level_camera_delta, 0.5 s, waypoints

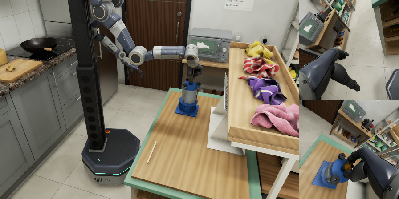R 268 608 1217, 0 100 0, 47 0 88, 24, tips 15 26 125, 24 65 126, 6 65 126, -10 40 66, -21 39 60. L -115 858 1734, 0 100 0, -97 0 -26, 96, tips 15 12 123, 21 -106 124, 4 -106 125, -13 -107 122, -28 -104 102. Base. Camera 1655, 1 53 85, 100 -2 0

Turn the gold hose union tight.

R500500500500500500482t502528490i498487495m499488495r500500495l502500496 L500500500500500500500 B500500500
